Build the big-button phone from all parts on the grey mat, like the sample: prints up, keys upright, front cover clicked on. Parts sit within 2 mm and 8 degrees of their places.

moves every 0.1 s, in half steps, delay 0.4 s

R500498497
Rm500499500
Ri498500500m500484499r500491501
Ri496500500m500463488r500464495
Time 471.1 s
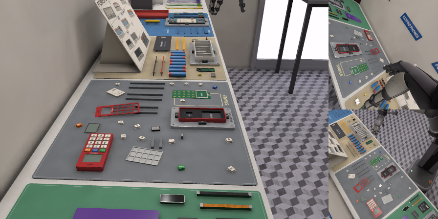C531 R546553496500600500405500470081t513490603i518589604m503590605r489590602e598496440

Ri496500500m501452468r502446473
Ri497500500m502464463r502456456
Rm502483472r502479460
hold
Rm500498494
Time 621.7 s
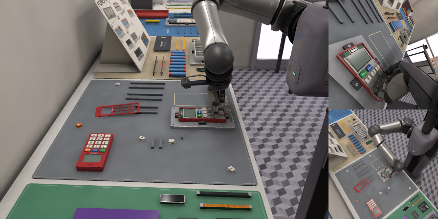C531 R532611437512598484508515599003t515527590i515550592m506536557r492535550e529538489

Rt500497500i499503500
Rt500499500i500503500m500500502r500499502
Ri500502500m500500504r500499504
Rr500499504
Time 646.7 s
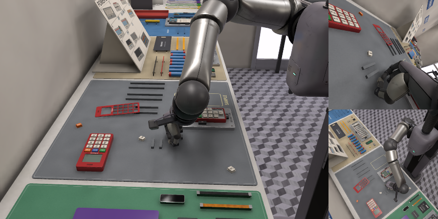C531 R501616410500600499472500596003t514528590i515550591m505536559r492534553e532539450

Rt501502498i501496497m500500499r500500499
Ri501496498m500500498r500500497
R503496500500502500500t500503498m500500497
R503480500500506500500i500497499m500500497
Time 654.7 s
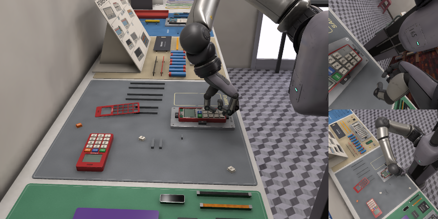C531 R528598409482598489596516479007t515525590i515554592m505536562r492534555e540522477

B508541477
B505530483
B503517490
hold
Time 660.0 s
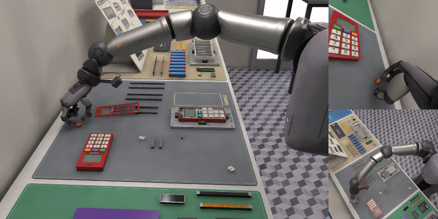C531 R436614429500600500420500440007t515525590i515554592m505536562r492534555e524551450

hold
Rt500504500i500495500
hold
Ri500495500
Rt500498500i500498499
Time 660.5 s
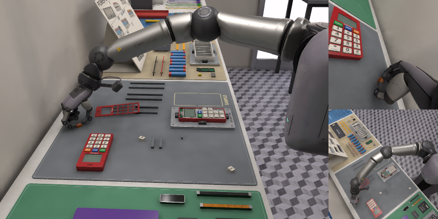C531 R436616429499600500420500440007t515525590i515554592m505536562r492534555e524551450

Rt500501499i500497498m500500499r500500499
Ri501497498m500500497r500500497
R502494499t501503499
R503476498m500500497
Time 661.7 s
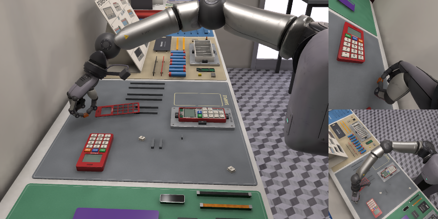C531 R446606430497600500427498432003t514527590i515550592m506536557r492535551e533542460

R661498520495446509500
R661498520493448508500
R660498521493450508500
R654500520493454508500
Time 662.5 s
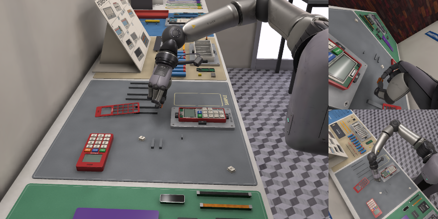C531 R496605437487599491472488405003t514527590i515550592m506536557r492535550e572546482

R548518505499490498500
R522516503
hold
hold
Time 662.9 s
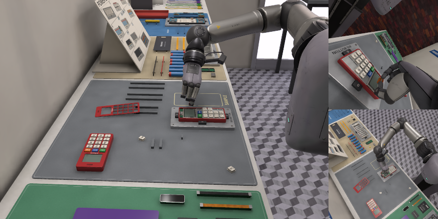C531 R518606440486598485491484402003t514527590i515550592m506536557r492535550e594555483

hold
hold
hold
hold
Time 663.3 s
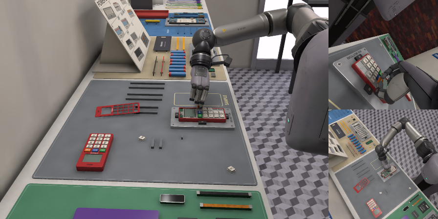C531 R521608441487598485493484402003t514527590i515550592m506536557r492535550e597556483

hold
hold
R499500498
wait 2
R500508500500500503500
R498514501499500506500
R498516501499500506500
R500510500
hold
R503502500
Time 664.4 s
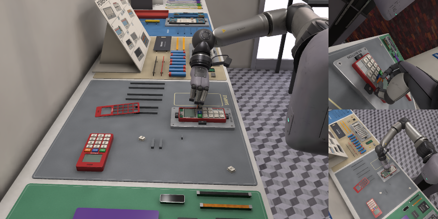C531 R521609441486598485493484402003t514527590i515550592m506536557r492535550e597556483

R504500502
hold
hold
hold
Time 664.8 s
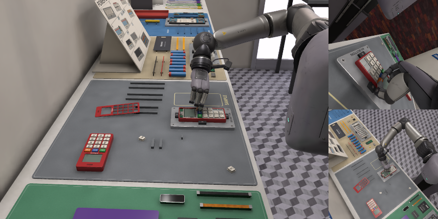C531 R521611441484598485493483402003t514527590i515550592m506536557r492535550e597556483

Rt501502499
Rt500501500i500499500
Rt500499500i500501500
Rt500498500i500502500
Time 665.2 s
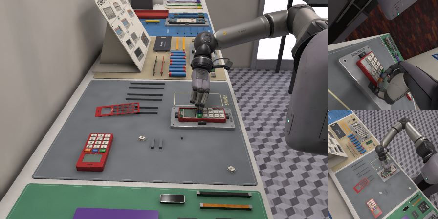C531 R521611442484598485493483402003t514527590i515550592m506536557r492535550e598557482

Rt500497500i500503500
Rt500499500m500500502r500499502
hold
R500498500m500500502
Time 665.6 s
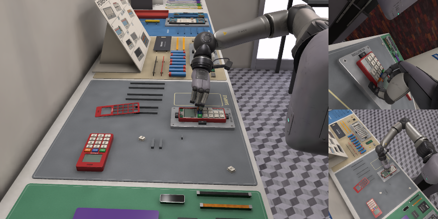C531 R521611442485598485493483402003t514527590i515550592m506536557r492535550e598557482

R499496498r500500501
R493484495
R484472487500502500500i500500499m500500502r500500502
R461470470503510498500r500500502
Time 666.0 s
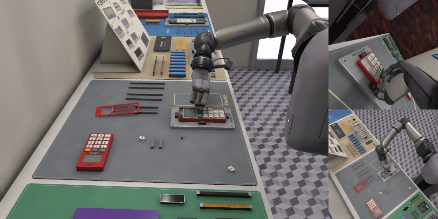C531 R521611442485598485493483402006t514526590i515553592m506536559r492534552e598557482

R434476450506518495500m500500502r500500502
R408486433510526490500m500500502
R394494421510534487500r500500501
R387498419510540487500
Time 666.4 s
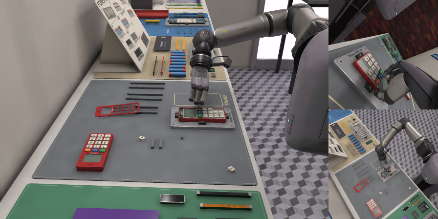C531 R520608441485598485492483402006t514526590i515553592m506536560r492534553e597556483

R387498419509542485500e361446470
R393498424507538487500e368452460
R403500429507532487500e380458452
R419510440505526491500
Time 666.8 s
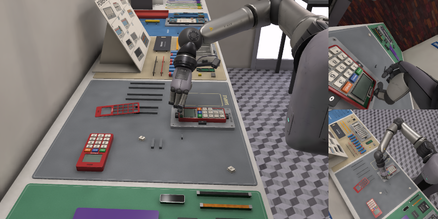C531 R505606430489599492476490403006t514526590i515553592m506536562r492534555e582549483

R436518451505520493500
R461526470
R479528483502506499500
R493520495
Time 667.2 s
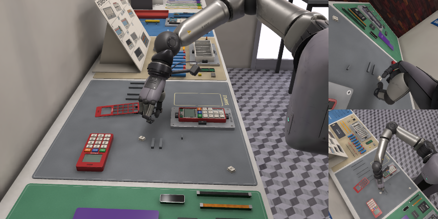C531 R487606418497600498456497410006t514526590i515553592m506536562r492534555e559540478

R499510498500502500500
hold
hold
R500500497
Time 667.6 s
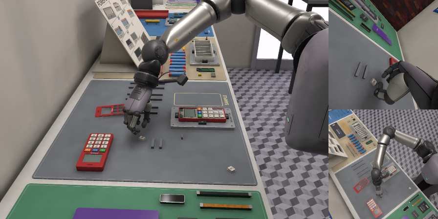C531 R480610413500600500449500414006t514526590i515553592m506536562r492534555e548538472

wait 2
R503512495
R505522493500498500500
R507530492
R503524495
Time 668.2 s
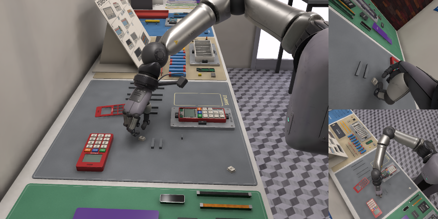C531 R480611413500600500449500414006t514526590i515553592m506536562r492534555e547539471

R502516496
hold
hold
hold
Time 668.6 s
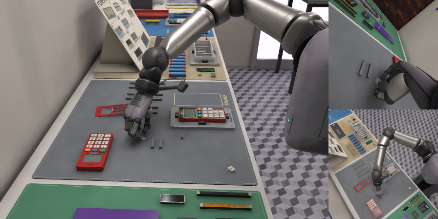C531 R481615412500600500449500414006t514526590i515553592m506536562r492534555e546540471

Rt500504500i500496500
Ri500495500
hold
Rt501503500i501495500
Rt500499500i500499499
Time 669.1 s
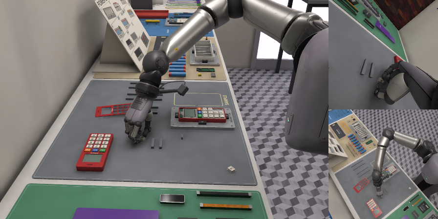C531 R481616412500600500449500414006t514526590i515553592m506536562r492534555e546541471

Rt501501499i501498498m500500498r500500498
R502496499m500500497
R502480499500496500500t500503499i500497499r500500497
R506462501500490500500m500500497
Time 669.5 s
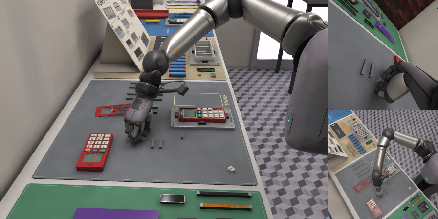C531 R481616412500600500449500414001t514529591i515549592m506536562r492534555e546541471

R521446507503472500500r500500498
R541444519506450501500m500500498r500501498
R562456530507430502500m500501498
R576474537508416504500
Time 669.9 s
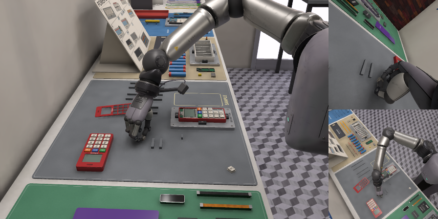C531 R481614412500600500451500413001t514528591i515548591m506536559r492534552e547540471

R581490540507410505500
R581498540507406505500
R578500540505404506500
R578500540506404508500
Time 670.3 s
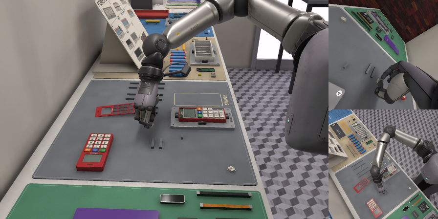C531 R490606417498600503484503401002t514528591i515548592m506537557r492535551e553541475

R578500540505404509500
R578500540505404509500
R579500542503404508500
R581500543501406507500
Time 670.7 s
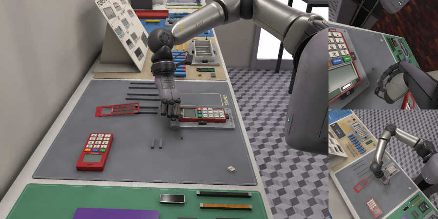C531 R503606424491600503539507408002t514528591i515548592m506537556r492535550e558543478

R581500543501412507500
R578500540499420506500e554516516
R570502536499432506500
R561506531498446504500
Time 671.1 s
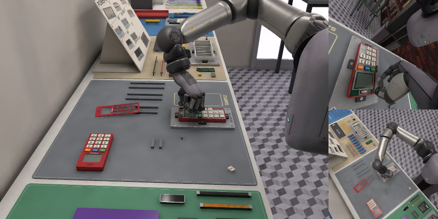C531 R515606431485599499577511438002t514528591i515548592m506537556r492535550e562544479

R544514523500464503500
R530518515500480500500
R515516506
Rt501504498
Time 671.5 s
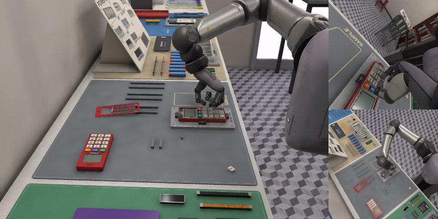C531 R529606438483598490597515482002t514528591i515548592m506537556r492535550e573546482

hold
R499500498
hold
hold
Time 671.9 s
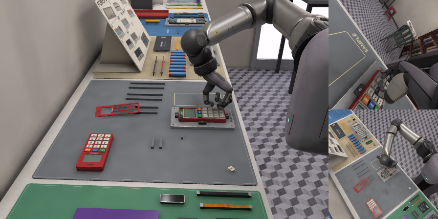C531 R533609440484598488598515491002t514528591i515548592m506537556r492535550e576548483

hold
R502504499501494502500
R502510499504492502500
R502510499504492502500
R502508499
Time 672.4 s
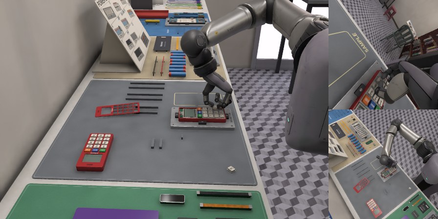C531 R533609440484598488598515490002t515528590i515548592m506537556r492535550e576548483

R503504500
hold
R504500502
hold
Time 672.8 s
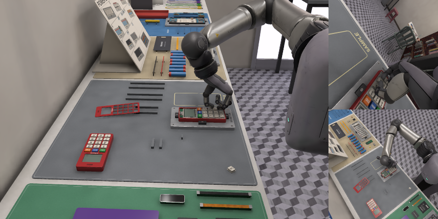C531 R533611441483598489599516495002t515528590i515548592m506537556r492535550e576548483

hold
hold
Rt500503499i500498500
Rt500501500i500499500
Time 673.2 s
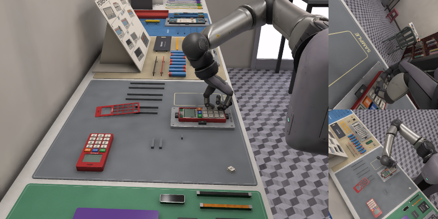C531 R533611441483598489599516495002t515528590i515548592m506537556r492535550e576548483

R502498499t500499500i500501500
Rt500497500i500502500
Ri500503500
Rt500499500i499503500m500500502r500499501
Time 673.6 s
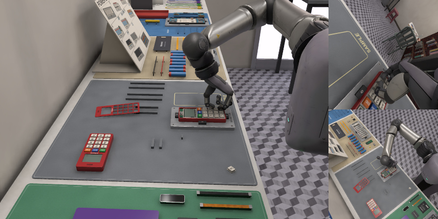C531 R533611441483598490599516495002t514528591i515548592m506537556r492535550e576548483

Rm500499504r500499503
Rm500499504r500499504
R500496497m500500504
R500482490500498500500r500500502
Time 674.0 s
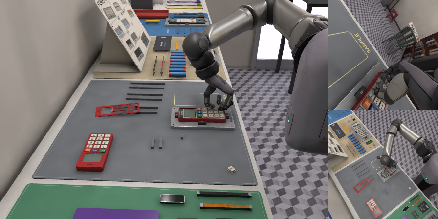C531 R534611441483598490599516495005t514526591i515551592m506537557r492535551e577548483

R500468474502494499500
R500468439502484496500r500500501
R500478400505472493500
R501490369508460491500
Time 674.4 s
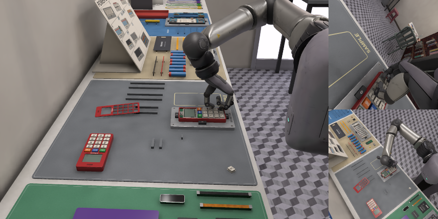C531 R534610441483598489599516495005t514526591i515552592m506537562r492534555e577548483

R501496351510452490500e329464424
R503498344511446488500e317474393
R505500343511444488500e323484365
R504500348513446490500e344490346
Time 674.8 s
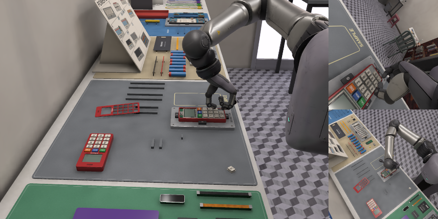C531 R534606427488599490599513509005t514526591i515552592m506537562r492534555e563543479

R503502357511452494500e374498339
R504508377509460495500e408508359
R504516399506470498500
R503526436503482498500
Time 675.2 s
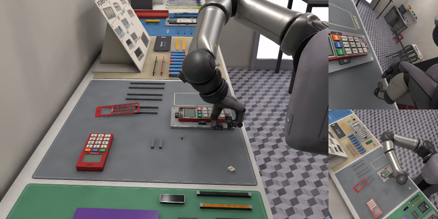C531 R534606402497600496591505540005t514526591i515552592m506537562r492534555e532539458

R503530465502490499500
R500524487
hold
hold
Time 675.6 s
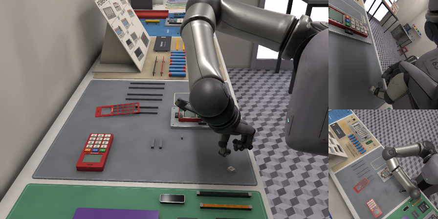C531 R535608383500600500581500558005t514526591i515552592m506537562r492534555e519540436

hold
R502500499
hold
hold
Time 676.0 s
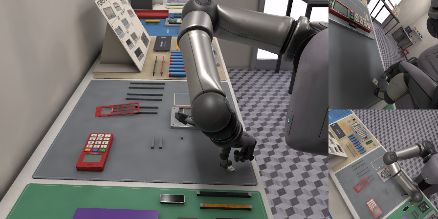C531 R535611382500600500580500559005t514526591i515552592m506537562r492534555e518542433

hold
hold
hold
R501500502
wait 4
R500510500500502500500
R497522502
R497528502498502501500
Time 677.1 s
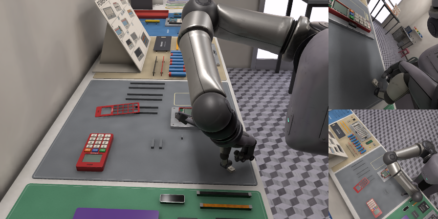C531 R535611382500600500581500559005t514526591i515552592m506537562r492534555e518542434

R498524501
R500514500
hold
hold
hold
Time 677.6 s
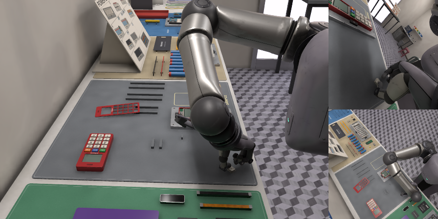C531 R535615382500600500581500559005t514526591i515552592m506537562r492534555e518544434

Rt500504500i501495500
Rt500505500i501494500
hold
Rt500499500i500499499
Rt501502498i501496497m500500499r500500499
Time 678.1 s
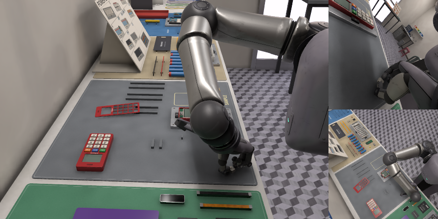C531 R535616383499600500581501558005t514526591i515552592m506537562r492534555e518545434

Rm500500497r500500497
R502496499i500497499
R500478500500502500500t500504498m500500497
R501458507500506500500m500500497r500500498
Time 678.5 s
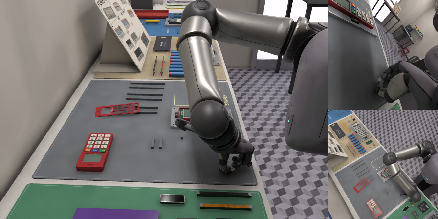C531 R535616383499600500581501558002t514528591i515548592m506537562r492534555e518545434

R502444537496516501500
R504442576494528502500
R505460616490542503500r500501499
R507480640487550506500e629494671
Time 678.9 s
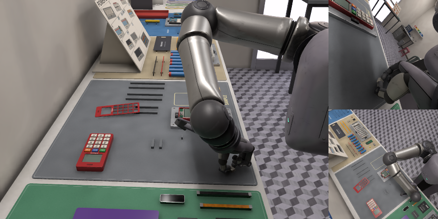C531 R535614383499600500581501558002t515528590i515548592m506537559r492534553e518543435

R507494653485556507500e664516674
R508498655486558508500
R508500647489556509500
R509502636492550509500
